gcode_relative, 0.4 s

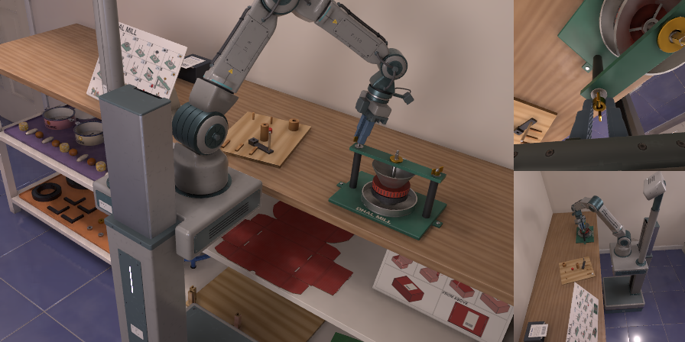R 424 -276 180, -20 17 -97, -64 -76 0, 17. Base. Camera -876 -844 929, 69 49 -53, 60 -80 4

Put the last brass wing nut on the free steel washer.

G91 G1 X0.0 Y0.0 Z-9.1 A0.0 B0.0 C0.0 S0.5
